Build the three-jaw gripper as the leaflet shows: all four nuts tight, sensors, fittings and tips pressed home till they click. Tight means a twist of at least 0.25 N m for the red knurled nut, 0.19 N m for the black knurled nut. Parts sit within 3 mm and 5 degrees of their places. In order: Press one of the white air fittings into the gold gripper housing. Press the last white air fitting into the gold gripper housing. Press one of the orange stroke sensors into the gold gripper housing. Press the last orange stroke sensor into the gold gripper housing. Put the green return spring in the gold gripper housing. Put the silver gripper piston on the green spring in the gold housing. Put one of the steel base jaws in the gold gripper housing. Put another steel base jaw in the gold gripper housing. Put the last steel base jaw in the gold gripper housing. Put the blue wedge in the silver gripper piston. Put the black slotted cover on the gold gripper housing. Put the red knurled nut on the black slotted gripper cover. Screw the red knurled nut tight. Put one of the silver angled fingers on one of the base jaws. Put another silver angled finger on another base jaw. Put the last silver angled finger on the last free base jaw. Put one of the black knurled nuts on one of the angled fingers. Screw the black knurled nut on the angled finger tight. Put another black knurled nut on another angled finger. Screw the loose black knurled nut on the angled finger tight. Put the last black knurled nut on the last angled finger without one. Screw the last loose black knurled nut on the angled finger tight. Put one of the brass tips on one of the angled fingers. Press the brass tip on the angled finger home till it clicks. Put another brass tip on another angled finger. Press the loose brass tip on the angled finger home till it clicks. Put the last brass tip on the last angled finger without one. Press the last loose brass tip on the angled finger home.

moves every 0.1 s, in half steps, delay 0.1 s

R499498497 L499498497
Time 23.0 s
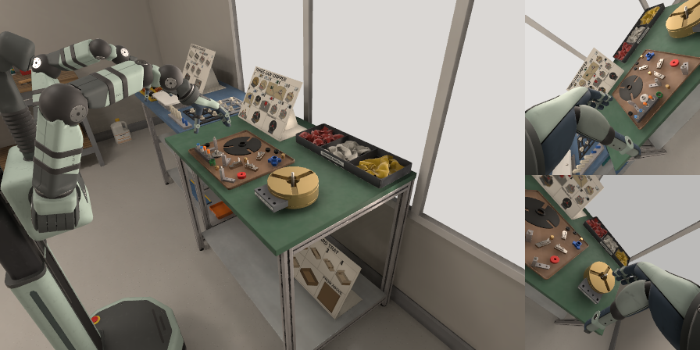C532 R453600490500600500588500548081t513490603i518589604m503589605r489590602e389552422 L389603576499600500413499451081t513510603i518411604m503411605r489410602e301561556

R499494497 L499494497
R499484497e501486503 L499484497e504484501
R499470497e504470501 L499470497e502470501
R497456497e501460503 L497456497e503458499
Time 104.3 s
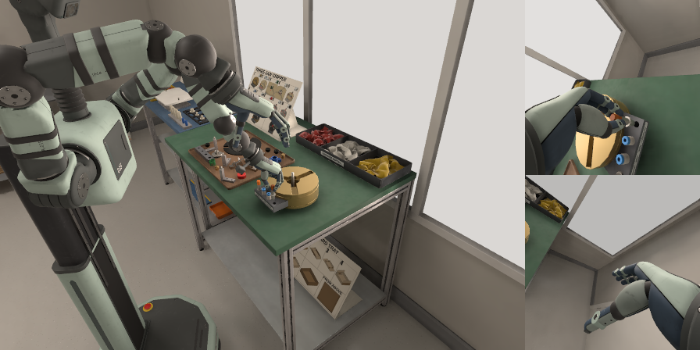C532 R493570400500600500600500505081t513490603i518589604m503589605r489590602e402525378 L499657480499600501400499498004t513470604i520455605m504453605r492464547e436551501

L497516503
hold
hold
L497498501
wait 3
L497498503
L496498505
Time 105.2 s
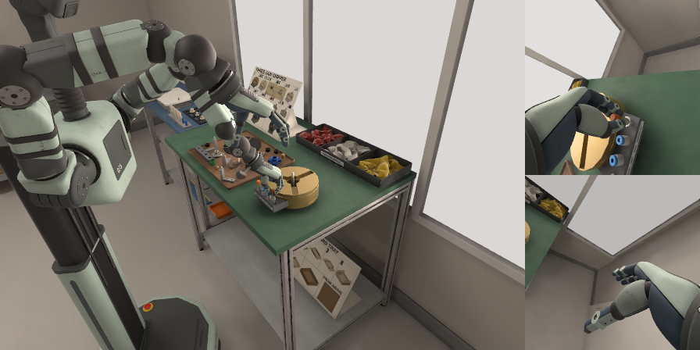C532 R493570400500600500600500505081t513490603i518589604m503589605r489590602e402525378 L499660480500600501400500498004t513470604i520455605m504453605r492464547e438555500

hold
hold
hold
L499500502
L502500501
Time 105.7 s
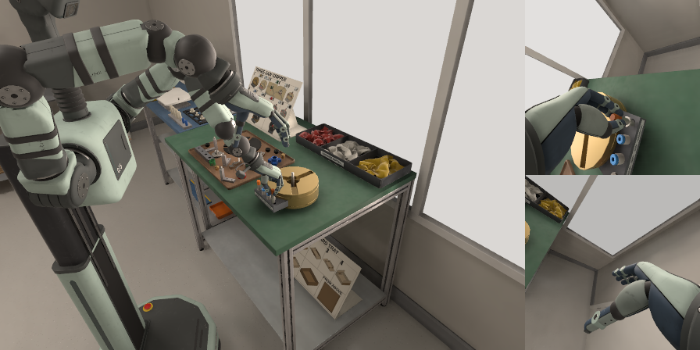C532 R493570400500600500600500505081t513490603i518589604m503589605r489590602e402525378 L498660481500600501400500498004t513470604i520455605m504453605r492464547e438554501

L502504501
L499508502
L497510501
L497510501
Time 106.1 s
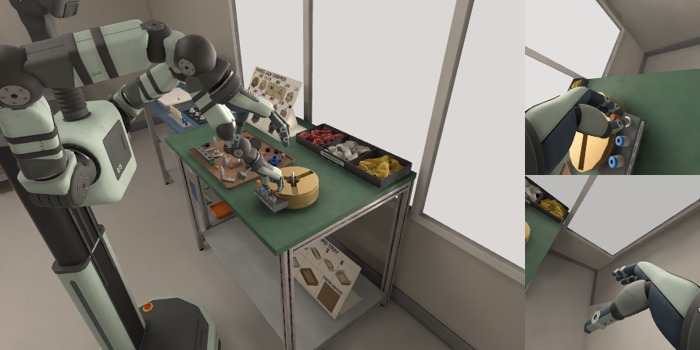C532 R493570400500600500600500505081t513490603i518589604m503589605r489590602e402525378 L499661481500600501400500498004t513470604i520455605m504453605r492464547e439556501

L496514501
L496518501
L497498501
L496496501
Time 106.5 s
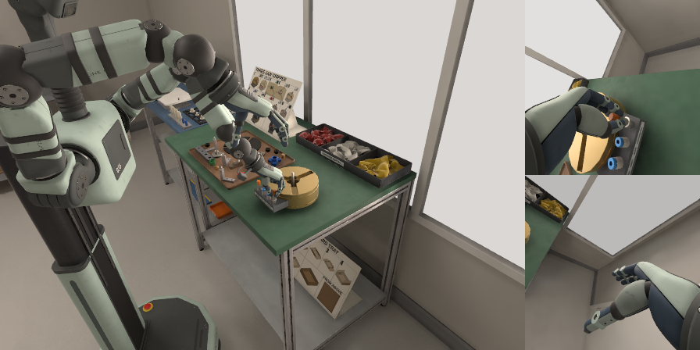C532 R493570400500600500600500505081t513490603i518589604m503589605r489590602e402525378 L500662481501600501400501498003t512470604i520455605m504453605r492464547e439557500

hold
hold
hold
hold
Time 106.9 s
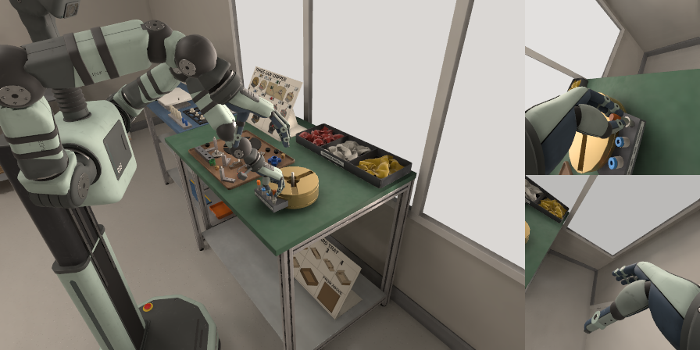C532 R493570400500600500600500505081t513490603i518589604m503589605r489590602e402525378 L499662480500600501400500498004t513470604i520455605m504453605r492464547e439556500

L497498503
L497494503
L497488501
L497486501
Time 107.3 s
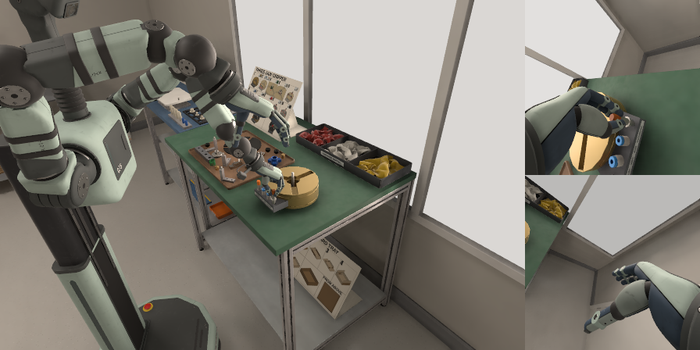C532 R493570400500600500600500505081t513490603i518589604m503589605r489590602e402525378 L499661481500600501400500498004t513470604i520455605m504453605r492464547e439555501

hold
L497496501
hold
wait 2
L496502501506500494500
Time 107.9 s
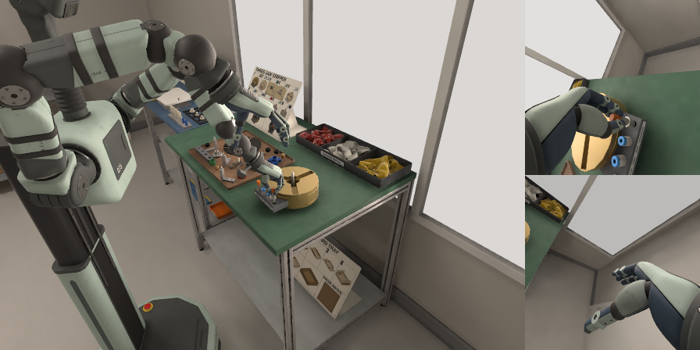C532 R493570400500600500600500505081t513490603i518589604m503589605r489590602e402525378 L499660480500600501400500498004t513470604i520455605m504453605r492464547e438554501

L494508498513500487500
L495510496509500491500
L496510499
L499510504
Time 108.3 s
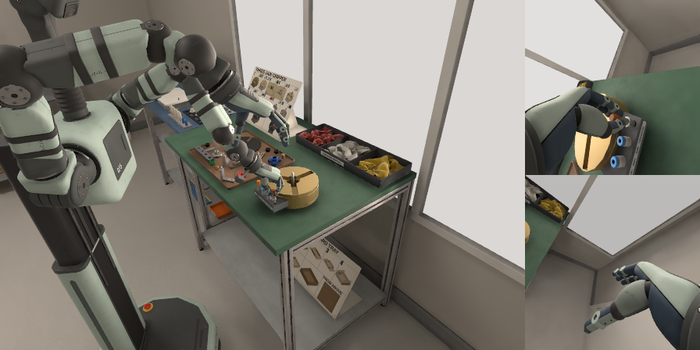C532 R493570400500600500600500505081t513490603i518589604m503589605r489590602e402525378 L499661480505600507400505499004t513470604i520455605m504453605r492464547e438556496

L499512504
L497516503
L497498501500500500500
L496498501
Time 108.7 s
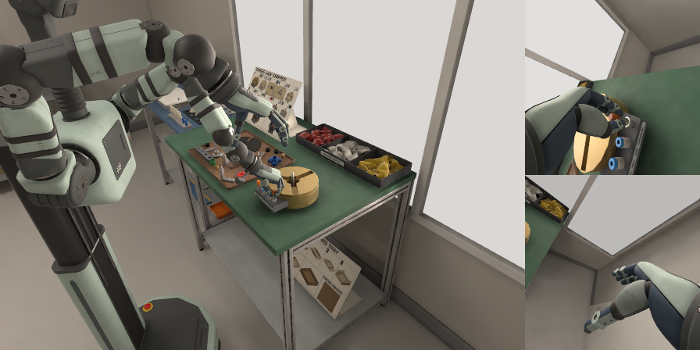C532 R493570400500600500600500505081t513490603i518589604m503589605r489590602e402525378 L499662480507600507400507498003t512470604i520455605m504452605r492464547e439557496

hold
hold
hold
hold
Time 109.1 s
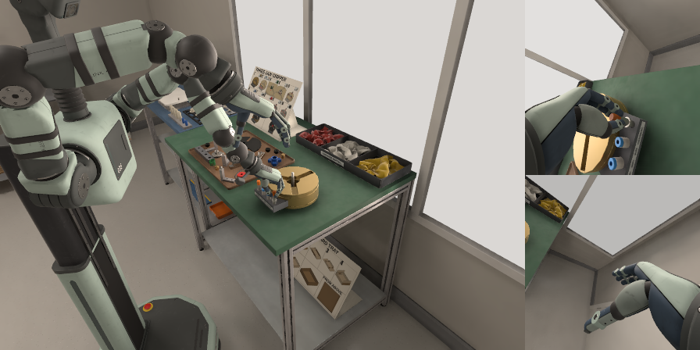C532 R494570400500600500600500505081t513490603i518589604m503589605r489590602e402525378 L499662480506600507400506498004t512470604i520455605m504452605r492464547e438557496

hold
L497494503
L497490503
L497486501
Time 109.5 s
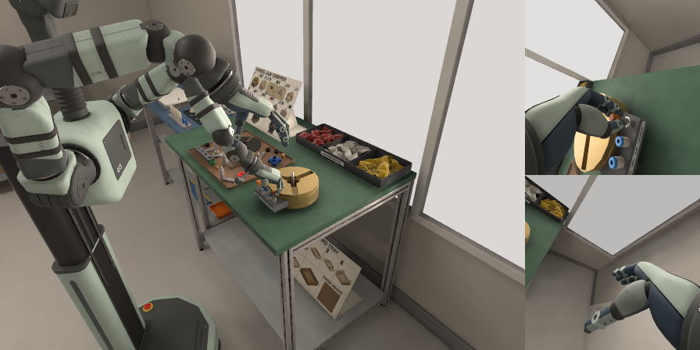C532 R493570400500600500600500505081t513490603i518589604m503589605r489590602e402525378 L499661480506600507400506498004t512470604i520455605m504452605r492464547e438556496

L497488501
L497492501
L497496501
hold
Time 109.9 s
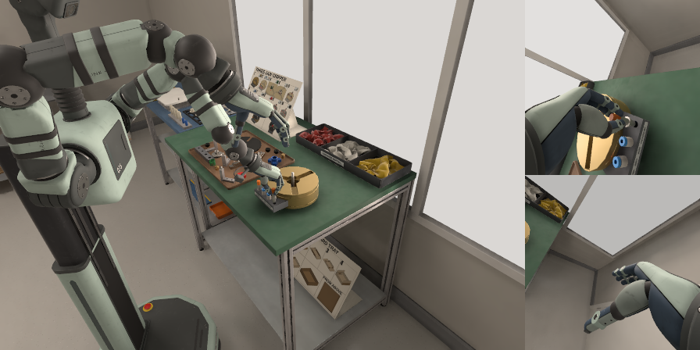C532 R493570400500600500600500505081t513490603i518589604m503589605r489590602e402525378 L499659480506600507400506498004t512470604i520455605m504452605r492464547e437555496

hold
L497502501
L497506501501500498500
L497508501
L497510501501500498500
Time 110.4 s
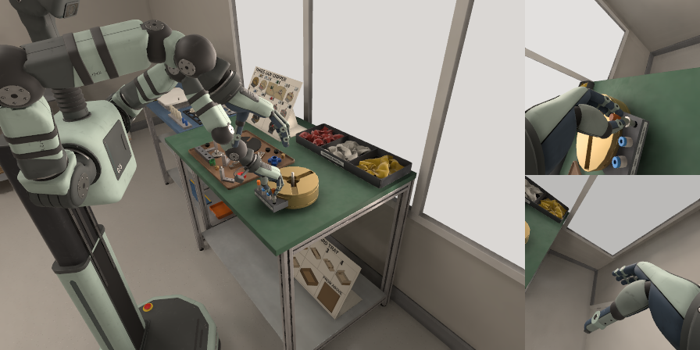C532 R493570400500600500600500505081t513490603i518589604m503589605r489590602e402525378 L499660480507600507400507498004t512470604i520455605m504452605r492464547e437555496

L497510503e509514505
L497510503e509514509
L499510502e509514509
L497510501e509516509
